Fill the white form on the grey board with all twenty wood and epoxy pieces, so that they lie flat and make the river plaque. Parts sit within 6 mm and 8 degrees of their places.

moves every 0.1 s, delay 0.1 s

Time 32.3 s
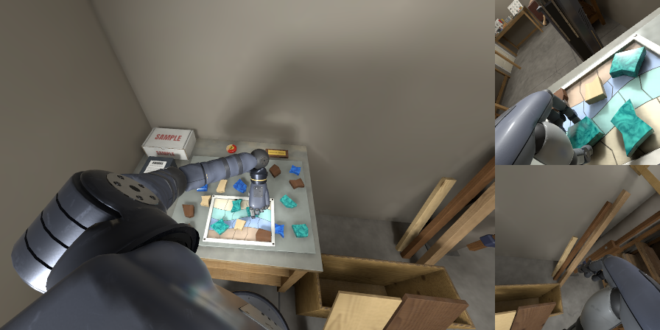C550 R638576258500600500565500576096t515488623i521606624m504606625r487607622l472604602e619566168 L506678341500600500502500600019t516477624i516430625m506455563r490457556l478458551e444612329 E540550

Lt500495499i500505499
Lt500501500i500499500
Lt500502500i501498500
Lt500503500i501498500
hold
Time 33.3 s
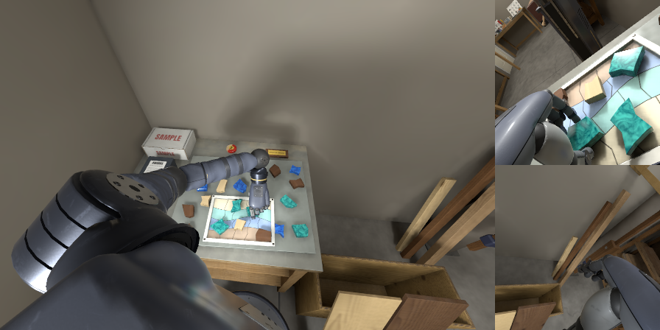C550 R638576258500600500565500576096t515488623i521606624m504606625r487607622l472604602e619566168 L506677341500600500503500600025t516481624i515426625m506457568r490459560l478460554e444612330 E540550

L491480496500493499500t500507500i500492500m500500505r500502504
L481480491500486500500l501501504
L466485484500476500500t500504500i500496500m500500502
L455493478500467500500r500500502
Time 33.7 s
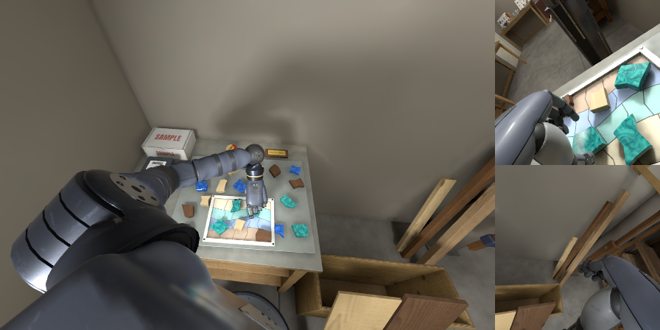C550 R638576258500600500565500576096t515488623i521606624m504606625r487607622l472604602e619566168 L500669338500600500488500599035t515487624i515418625m506456573r490461564l479461559e428608327 E540550

L450498476500463499500r500499502e423463476
L452501477499465499500e430442486
L463502482499472500500e451447491
L475504488500480500500
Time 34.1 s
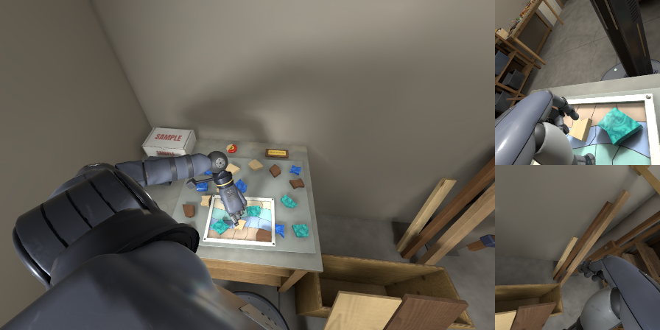C550 R639575258500600500565500576096t515488623i521606624m504606625r487607622l472604602e620566168 L480668329500600500440500580036t515489624i515418625m506457574r490460566l479461560e401589320 E540550

L488504494500490500500
L496502498500497500500
hold
L499500500
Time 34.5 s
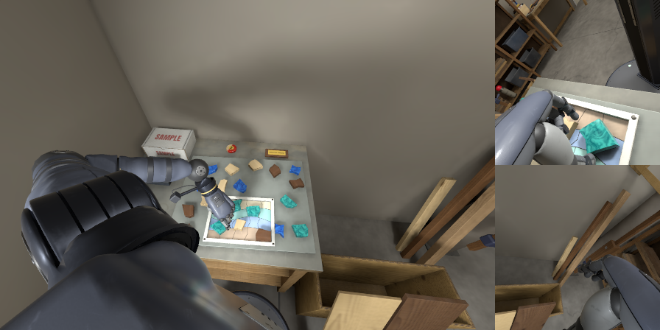C550 R638576258500600500565500576096t515488623i521606624m504606625r487607622l472604602e619566168 L475669327500600500430500571036t515489624i515418625m506457574r490460566l479461560e397584319 E540550

L499501500500501500500
L497506497500506500500
L495512493500512500500
L495515494500510500500
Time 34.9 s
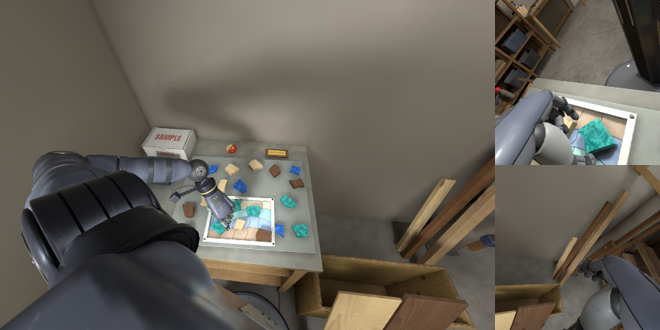C550 R638576258500600500565500576096t515488623i521606624m504606625r487607622l472604602e619566168 L474671326500600500434500576037t515489624i515418625m506457574r490460566l479461560e398586318 E540550

L498515498t500497500i500503500
L499512500t500495500i500504500
L500507500t500498500i500502500
L500504500t500496500i500505500
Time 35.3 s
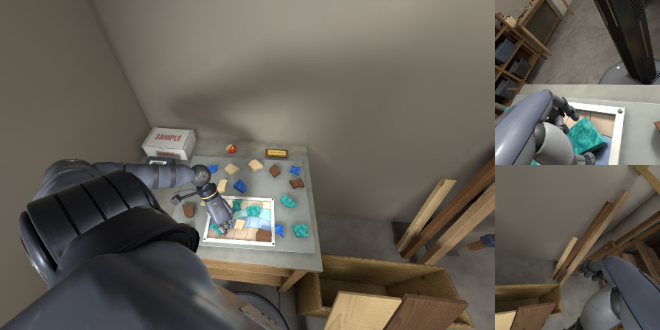C550 R638576258500600500565500576096t515488623i521606624m504606625r487607622l472604602e619566168 L473676325500600500439500579033t515486624i515420625m506457574r490460566l479461560e399590317 E540550

Lt500496500i500505500
Li500505500
Lt500501500i500501500
Lt500494499i501507499m500500499r500500499l500500499
Lt501485498i502515497m500500497r500500497l500500497
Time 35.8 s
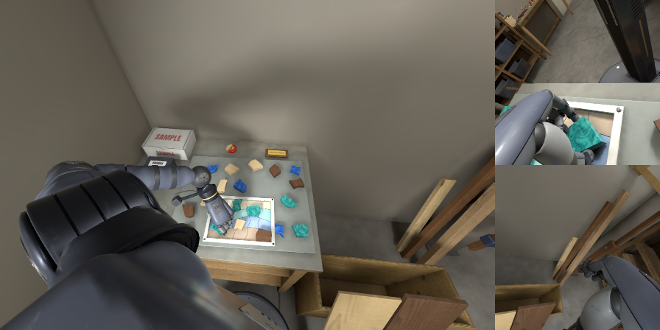C550 R638576258500600500565500576096t515488623i521606624m504606625r487607622l472604602e619566168 L473677325500600500439500579028t515484624i515424626m506457574r490460566l479461560e400591317 E540550

Lt501479496i502520495l501500497
L500499500m500500497r500500497
L500493500t501479496i502520496m500500497r500500497l501499498
L501486500m500500497l501500498
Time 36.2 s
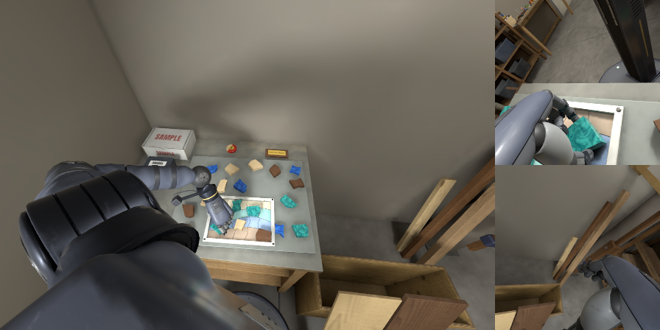C550 R638576258500600500565500576096t515488623i521606624m504606625r487607622l472604602e619566168 L473677325500600500439500579025t515482624i515427625m507456571r490460563l479461556e399590317 E540550

L504483501500494500500m500500497r500500497l500500498
L509483503499487500500i503520495m500500497l500500498
L517488506500476500500m500500497r500499497l500500498
L524494508500466500500
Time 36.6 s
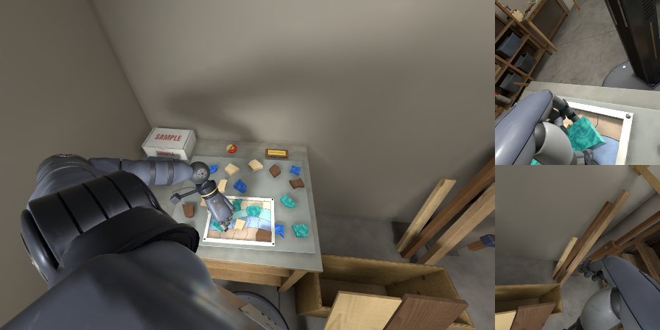C550 R638576258500600500565500576096t515488623i521606624m504606625r487607622l472604602e619566168 L476670326500600500429500570025t515482624i515426626m507456567r490460559l479460554e397585318 E540550

L528497509500460500500m500500497r500499498l500499498
L530498510500458500500e499517483
L532500509500457499500e503538466
L532500509501456499500t502479496m500499499r500499499l500499499e511554452
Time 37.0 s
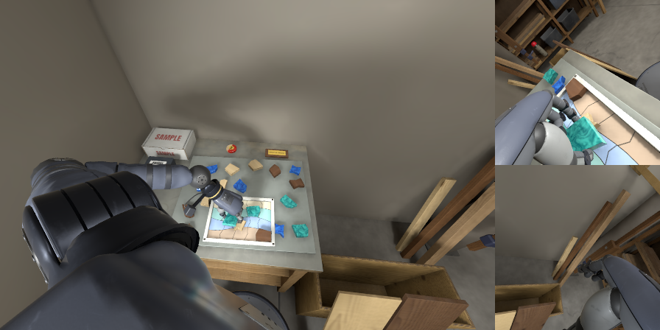C550 R638576258500600500565500576096t515488623i521606624m504606625r487607622l472604602e619566168 L488669330500600500402500519025t515482624i516426625m507456563r490459557l478460552e397594310 E540550

L532500510501455500500e524563442
L532499512501454500500e541566437
L532500512501454501500r499499499e557563437
L532501511501454501500e571555441
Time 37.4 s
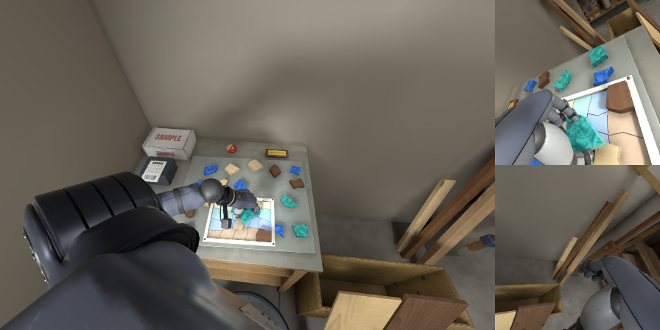C550 R638576258500600500565500576096t515488623i521606624m504606625r487607622l472604602e620566168 L502669334501600500411500454026t515482624i516426625m507455563r490458556l478459551e413620285 E540550

L531502511500456501500e575542451
L529503509500460501500e565527475
L523504507501468501500e544514495
L516506505501478500500e526507504
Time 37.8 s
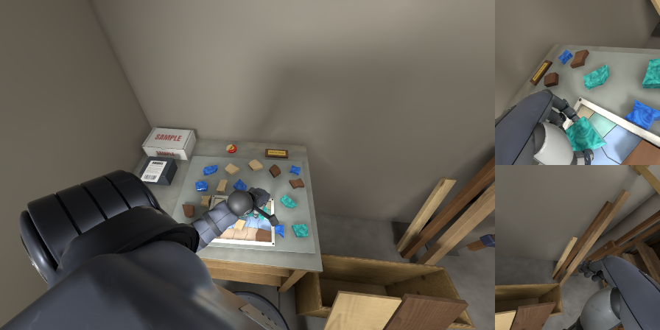C550 R638576258500600500565500576096t515488623i521606624m504606625r487607622l472604602e619566168 L514670338500600500455500411026t515482624i516426625m507455563r490458556l478459551e438633273 E540550

L508505503500488500500e513503504
hold
hold
hold
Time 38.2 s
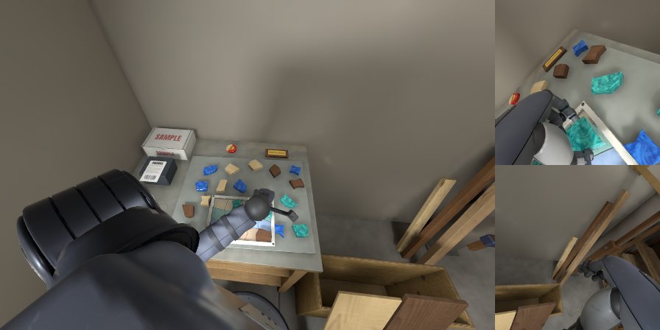C550 R638576258500600500565500576096t515488623i521606624m504606625r487607622l472604602e619566168 L518672339500600500469500405026t515482624i516426625m507455563r490458556l478459551e442634273 E540550

hold
L500502500500501500500e496499505
L500504500t503479495r500499500e493499508
L500505500e494498509
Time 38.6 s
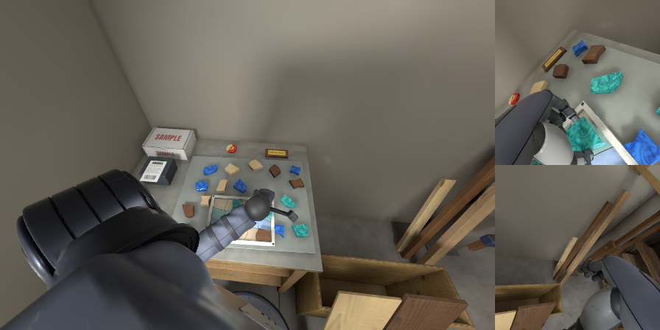C550 R638576258500600500565500576096t515488623i521606624m504606625r487607622l472604602e619566168 L517672339500600500468500405026t515482624i516426625m507455563r490457556l478459551e440633275 E540550

L500504499e495498507
L500504500
L500505500
L499505500
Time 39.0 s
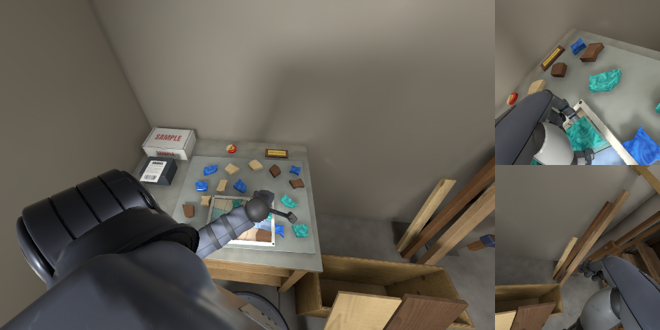C550 R638576258500600500565500576096t515488623i521606624m504606625r487607622l472604602e619566168 L518675339500600500468500405026t516481624i516426625m507455563r490457556l478459551e439633277 E540550

L499506499
L500506500
L501505500
L500503500500499500500
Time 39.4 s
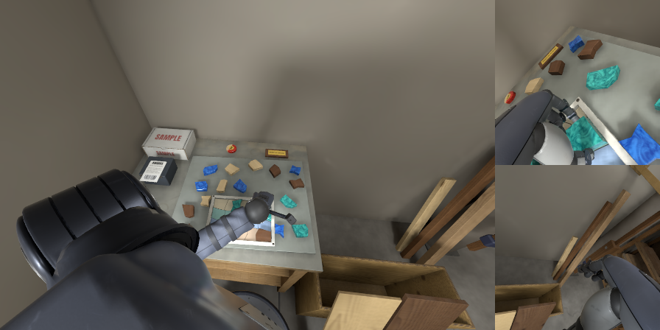C550 R638576258500600500565500576096t515488623i521606624m504606625r487607622l472604602e619566168 L517677339500600500468500405026t516481624i516426625m507455563r490457556l478459551e439633277 E540550

hold
L500501500
hold
Lt501482496i501518496
Lt500492499i500508499
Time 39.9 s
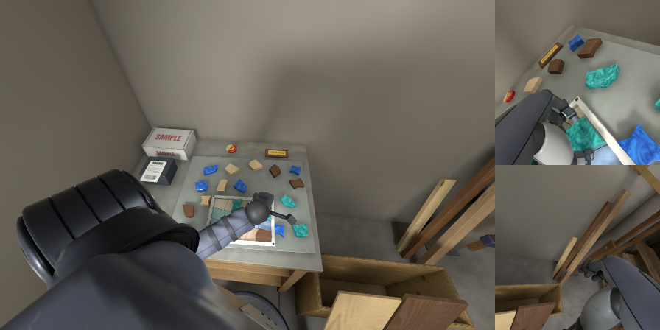C550 R638576258500600500565500576096t515488623i521606624m504606625r487607622l472604602e619566168 L518678339500600500469500405027t516482624i515426626m507455563r490457556l478459551e439633276 E540550

Lt500501500i501500500
Lt500501500i501498500
Lt501502500i501497500
Lt500503500i500496500
Lt500503500
Lt500502500m500501503r500501502l500501501
L500499500t499500500m500501506r500500504l501502505
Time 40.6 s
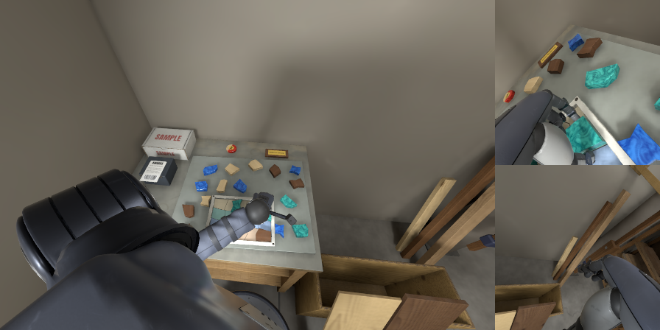C550 R638576258500600500565500576096t515488623i521606624m504606625r487607622l472604602e619566168 L518678339500600500469500405032t516486624i516421626m507455563r490457556l478459551e439633276 E540550

L500494500m500500506r500501505l500501504
L500487500t499498500i499502500m500500509r500502508l501501507
L495481498t500496500i500503500m500500506
L487478494500498500500t500499500i500501500
